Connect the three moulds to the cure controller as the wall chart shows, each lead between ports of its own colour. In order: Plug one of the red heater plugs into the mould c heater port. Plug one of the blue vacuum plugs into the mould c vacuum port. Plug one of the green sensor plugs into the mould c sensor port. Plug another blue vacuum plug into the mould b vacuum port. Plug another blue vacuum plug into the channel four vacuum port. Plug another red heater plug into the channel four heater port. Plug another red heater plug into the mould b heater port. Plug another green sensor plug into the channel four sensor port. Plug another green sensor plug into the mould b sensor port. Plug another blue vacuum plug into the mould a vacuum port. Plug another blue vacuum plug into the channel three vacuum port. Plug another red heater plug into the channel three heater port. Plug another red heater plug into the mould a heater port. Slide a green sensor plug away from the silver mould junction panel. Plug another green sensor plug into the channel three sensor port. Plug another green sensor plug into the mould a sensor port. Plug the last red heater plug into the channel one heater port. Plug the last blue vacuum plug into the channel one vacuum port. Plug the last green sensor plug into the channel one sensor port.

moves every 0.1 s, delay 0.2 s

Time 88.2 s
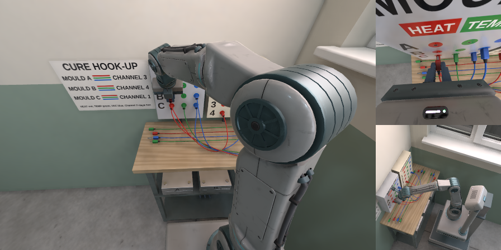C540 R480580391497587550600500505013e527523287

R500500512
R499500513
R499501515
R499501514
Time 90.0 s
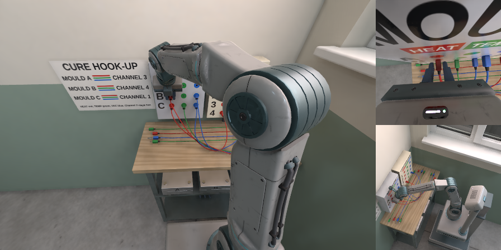C540 R479580397498587549600500504022e526524293

R516477475497506500500
R534487466493512500500
R549500462490518501500
R556507461488522502500
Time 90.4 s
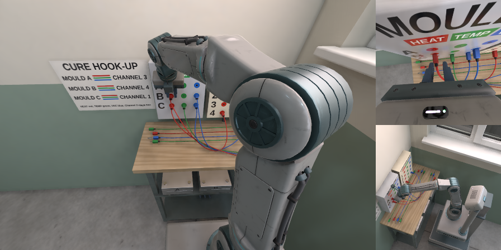C540 R486574388502589545600500496022e528523285

R558511461488523502500
R559513462488523503500
R561515467490523503500
R563516475492523503500
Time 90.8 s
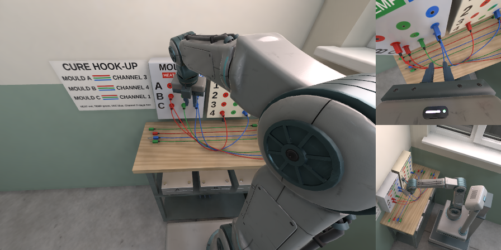C540 R505577374509595531595501469022e531521275

R566517484495523502500
R567518491497523501500
R567519496499523500500
R567519499499522500500
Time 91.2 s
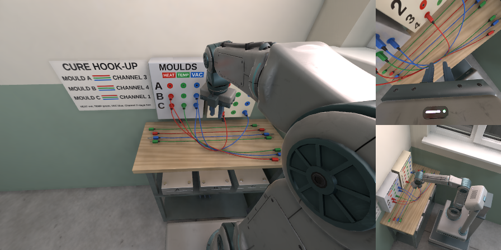C540 R531583365513597519581501441022e533521267

R567519500499522500500
R568519500500522499500
R568519500500522499500
R567519499500522499500
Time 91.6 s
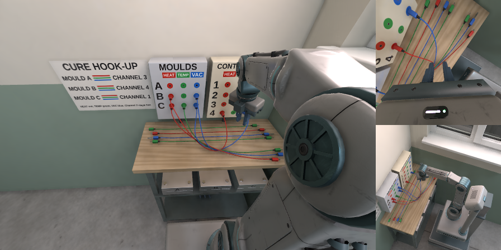C540 R562592364518598512555500417022e535521272

R567520500500522500500
R566521500500522500500
R562527503500521501500
R554538506499519504500
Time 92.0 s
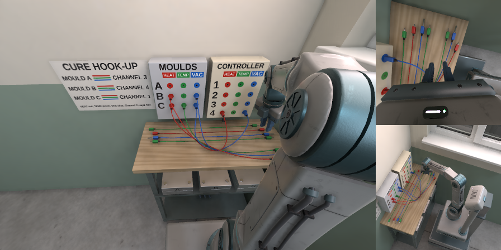C540 R585599364520598507531500405022e539522280

R541544515499515505500e528516546
R526544528500510506500
R512533537500505505500
R503518539
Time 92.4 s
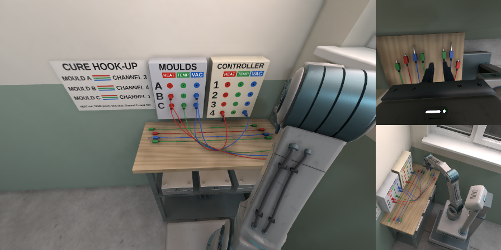C540 R606616370514599500506500400022e551529302

R499506529
R498500515
hold
hold
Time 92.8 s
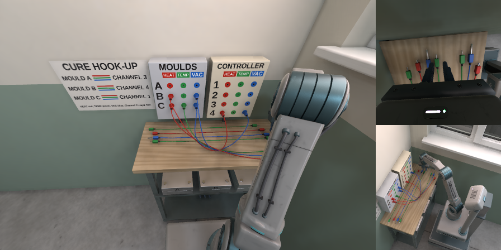C540 R607621381512599500504499400022e555534312

R499500500
hold
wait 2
R499512499500500500497
R497524499
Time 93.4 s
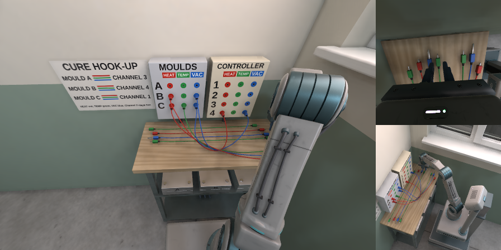C540 R607621381512599500504500400022e554534312

R497527499
R498519500
R499513500
R499510500
